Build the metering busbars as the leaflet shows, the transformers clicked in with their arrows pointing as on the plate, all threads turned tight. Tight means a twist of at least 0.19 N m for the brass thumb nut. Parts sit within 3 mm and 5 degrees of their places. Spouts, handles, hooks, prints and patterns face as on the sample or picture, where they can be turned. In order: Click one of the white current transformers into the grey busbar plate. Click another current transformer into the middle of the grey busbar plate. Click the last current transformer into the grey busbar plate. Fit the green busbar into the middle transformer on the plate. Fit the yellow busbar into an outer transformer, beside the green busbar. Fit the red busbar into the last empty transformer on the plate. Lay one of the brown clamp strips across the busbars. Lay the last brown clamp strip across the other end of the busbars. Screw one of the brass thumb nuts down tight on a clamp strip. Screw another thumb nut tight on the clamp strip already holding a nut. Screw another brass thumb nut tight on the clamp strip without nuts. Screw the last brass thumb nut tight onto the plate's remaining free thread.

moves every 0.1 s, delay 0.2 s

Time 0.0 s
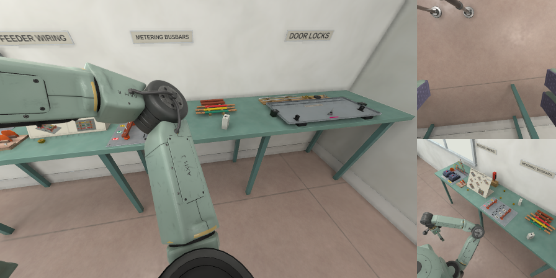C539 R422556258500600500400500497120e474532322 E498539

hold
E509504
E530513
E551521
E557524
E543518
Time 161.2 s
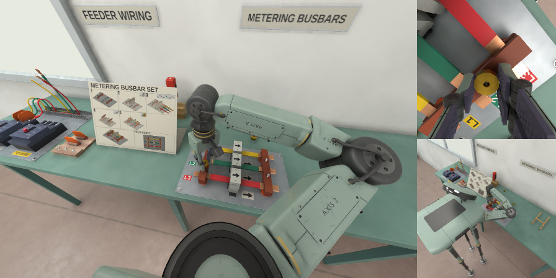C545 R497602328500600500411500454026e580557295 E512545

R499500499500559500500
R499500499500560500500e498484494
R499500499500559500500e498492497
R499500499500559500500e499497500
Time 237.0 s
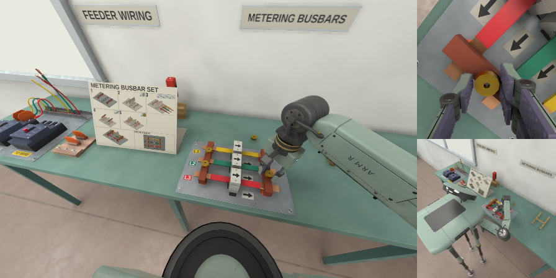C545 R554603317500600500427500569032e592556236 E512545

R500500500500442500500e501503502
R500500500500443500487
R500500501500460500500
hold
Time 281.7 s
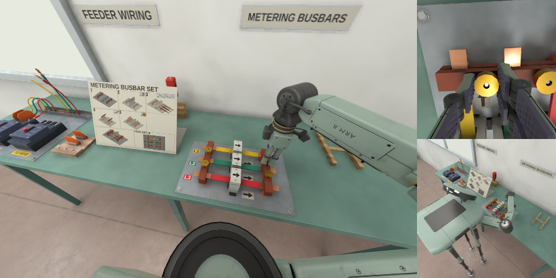C545 R558602334501600500475500403025e589544249 E512545

hold
hold
R500500500500500500500
hold
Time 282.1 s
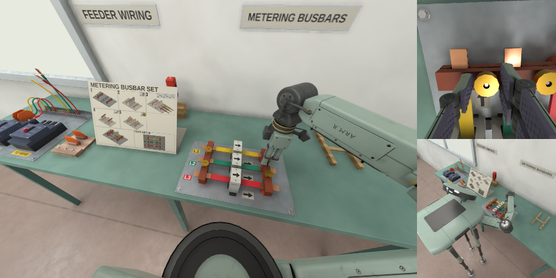C545 R558602334501600500477500403039e589544249 E512545

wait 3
R499498500
hold
R500499500
hold
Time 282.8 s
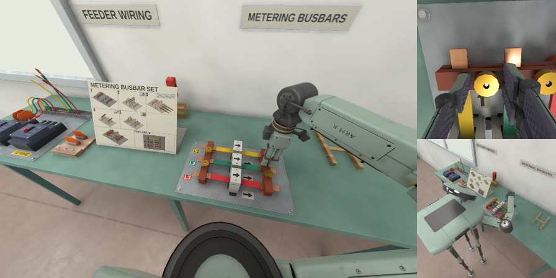C545 R558602334500600500476500403039e589544249 E512545

hold
R500493500500500500521
R500483500
R500468500
R500457500
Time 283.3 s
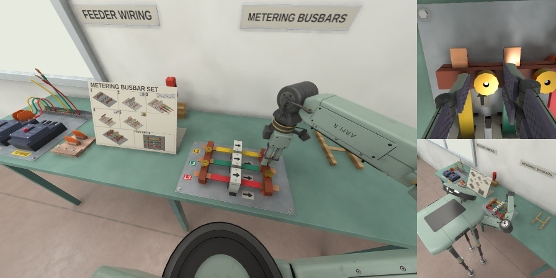C545 R558600334501600500477500403041e588542249 E512545

R500453500e497493505
R500456500e500501509
R500469500e499499507
R500481500
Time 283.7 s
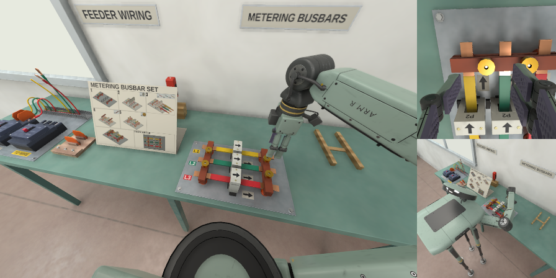C545 R558582334501600500476500403059e587538250 E512545

R500491500
hold
hold
hold
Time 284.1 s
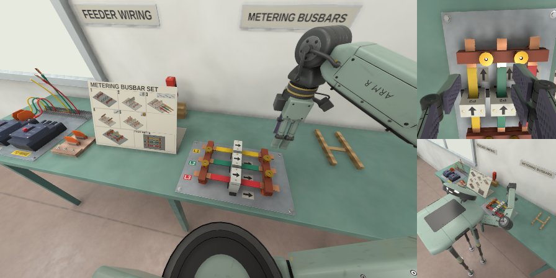C545 R558574333500600500477500403059e586537251 E512545

hold
hold
R500501500
hold
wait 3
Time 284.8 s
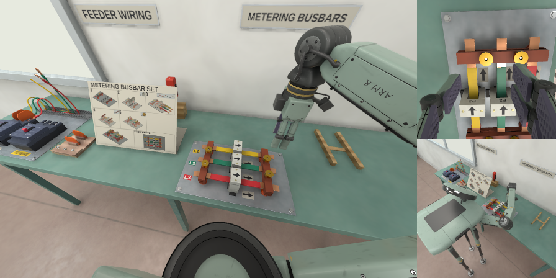C545 R558574334500600500477500403059e586537251 E512545

hold
hold
hold
hold
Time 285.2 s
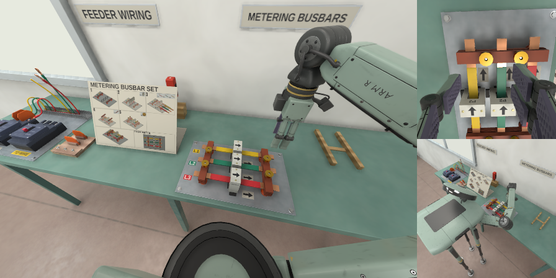C545 R558574334500600500477500403060e586537251 E512545

hold
hold
hold
hold
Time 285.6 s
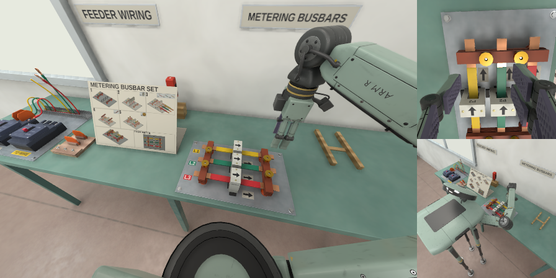C545 R558574334500600500477500403060e586537251 E512545

done
